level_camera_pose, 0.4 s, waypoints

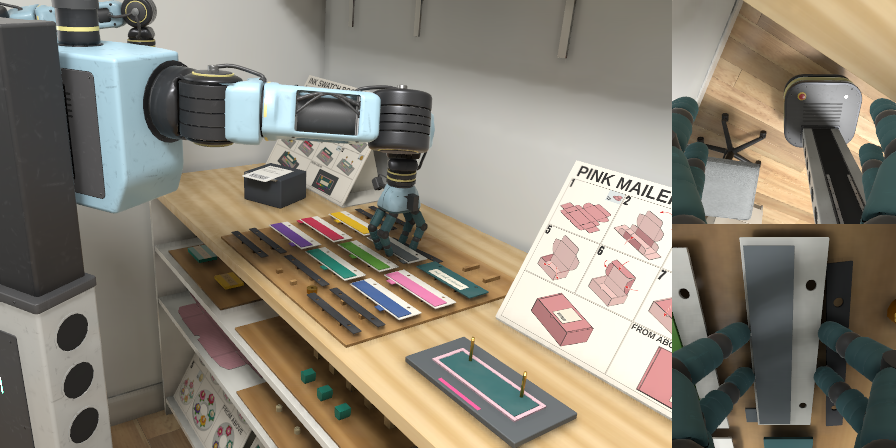R 145 516 1219, 0 100 0, 85 0 53, 45, tips 19 -30 130, 19 31 131, -19 30 131, -19 -30 131. L -420 301 1426, 0 100 0, 89 0 -46, 112, tips 19 66 131, 19 -66 131, -19 -66 131, -19 66 131. Base. Camera 538, 1 36 93, 100 -4 0
R536629555500600500585500553045t500500500i500500500m500500500r500500500 L395575606500600500589500454112t500500500i500500500m500500500r500500500 B500500500

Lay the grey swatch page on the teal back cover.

R537616552500600499585501553030t500503500i500496499m500496499r500504499
